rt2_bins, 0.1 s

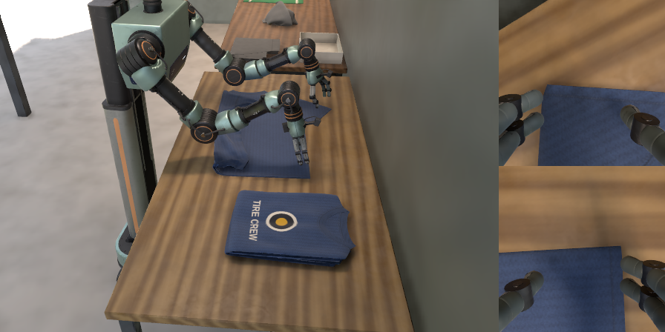R 616 -188 71, 26 2 -96, 10 -99 1, 71, tips 0 -44 146, 12 43 146, -12 44 147. L 671 248 72, 35 3 -94, -41 -89 -18, 71, tips 0 45 145, 12 -44 147, -12 -43 147. Base. Camera 628 -1482 924, -13 81 -58, 99 16 0

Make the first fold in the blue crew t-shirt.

0 129 129 125 127 132 128 110 128 128 128 128 128 128 128 128 128 129 127 125 127 134 129 111 128 128 128 128 128 128 128 128 128 128 128 128
